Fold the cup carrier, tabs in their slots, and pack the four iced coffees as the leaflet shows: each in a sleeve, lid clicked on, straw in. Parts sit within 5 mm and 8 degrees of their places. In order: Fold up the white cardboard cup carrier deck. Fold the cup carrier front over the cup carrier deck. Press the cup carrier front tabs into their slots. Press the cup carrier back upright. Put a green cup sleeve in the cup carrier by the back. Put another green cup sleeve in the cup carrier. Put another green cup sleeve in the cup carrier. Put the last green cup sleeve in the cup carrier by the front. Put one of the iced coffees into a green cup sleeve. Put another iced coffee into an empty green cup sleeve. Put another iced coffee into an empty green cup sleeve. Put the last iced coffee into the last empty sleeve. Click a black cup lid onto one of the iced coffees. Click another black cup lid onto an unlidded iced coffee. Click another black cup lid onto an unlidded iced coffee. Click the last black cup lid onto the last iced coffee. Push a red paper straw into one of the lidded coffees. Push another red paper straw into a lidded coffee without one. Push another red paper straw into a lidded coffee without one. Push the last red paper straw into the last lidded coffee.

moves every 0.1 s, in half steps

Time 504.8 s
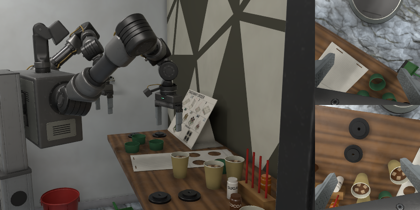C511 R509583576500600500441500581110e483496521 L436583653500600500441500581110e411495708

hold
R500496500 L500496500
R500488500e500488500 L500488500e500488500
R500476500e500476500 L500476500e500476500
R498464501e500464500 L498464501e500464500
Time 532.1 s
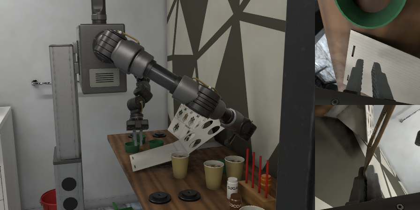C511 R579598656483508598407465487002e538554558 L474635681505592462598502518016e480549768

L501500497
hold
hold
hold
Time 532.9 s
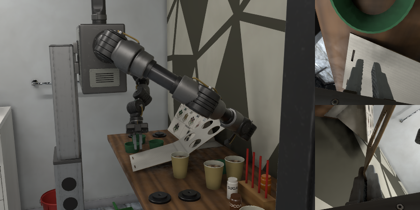C511 R580598656483508598407465487002e538554558 L474640680505592462598502518016e478553767

R493494500503500489500 L498528501
R485490498503500479500 L500524500
R475486494504502469500 L500518500
R470484493505500464500 L502512499
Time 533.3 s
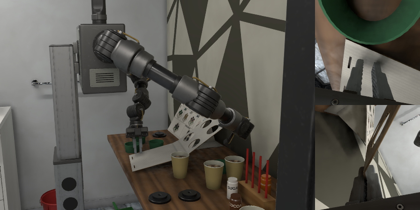C511 R577597655484509598404476487002e538553553 L474645680505592462598502518016e475556767

R465482494506500461500 L502512499
R464484495505500459500 L500512500
R462486496505500459500 L500512500
R461488494507500458500 L500512500
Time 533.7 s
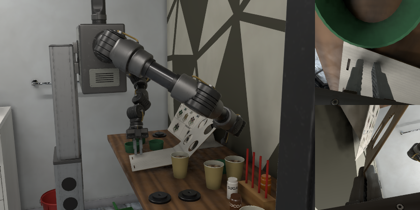C511 R569593654487509599401503487002e536551545 L474646680506592462598501519016e475557767

R458488493507498458500 L500510500
R458490493508498460500 L500510500
R458492493506500461500 L500510500
R456494494506500461500
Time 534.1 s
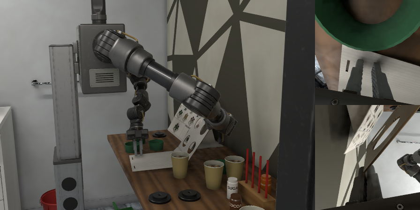C511 R561592653489508599406531487002e535549539 L474647680506592462598502519016e474557767

R456494494505500459500e496488479 L500508500
R456494494505500459500 L500508500
R458494493505500459500
R459498495506498461500 L500508500
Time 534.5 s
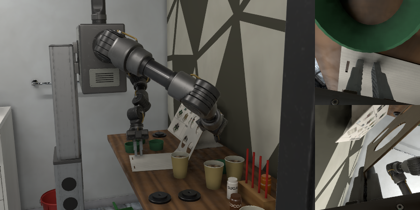C511 R552590652492507599418556489002e533547534 L474648680506592462598502518016e474558766

R459500495506498461500
R459500495504498462500
R459502495504498462500
R462502496505498464500
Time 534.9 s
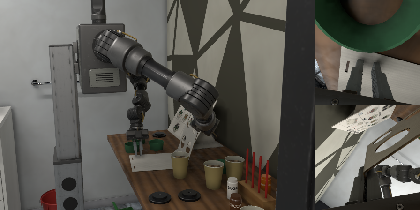C511 R545588651493505600437577492002e532547531 L474648680506592462598502518016e474558767

R465504496504498462500
R466504495506498461500e497502495
R469504496506498461500
R469504496504498462500
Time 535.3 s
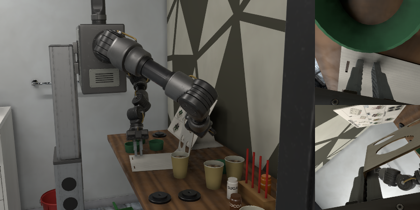C511 R538588650495503600460592495002e531547529 L474648680506592462598502518016e474558767

R469504496504498462500
R469504496506498461500
R470504498506498461500
R470504498506498461500
